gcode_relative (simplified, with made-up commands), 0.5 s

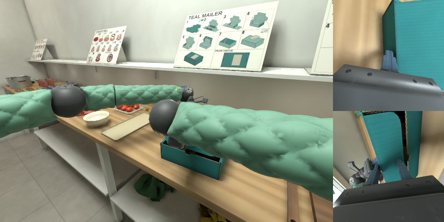R 795 -187 937, 75 -2 -66, -66 1 -75, 46. L 945 -171 862, -44 -50 -74, -90 27 35, 0. Base. Camera 354 -344 1229, 80 46 -39, 48 -87 -3

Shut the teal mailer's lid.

T1 G91 G1 X-8.7 Y-0.1 Z-22.5 A-0.1 B-7.6 C0.0 S45.8
T2 G91 G1 X-0.6 Y-0.3 Z-0.3
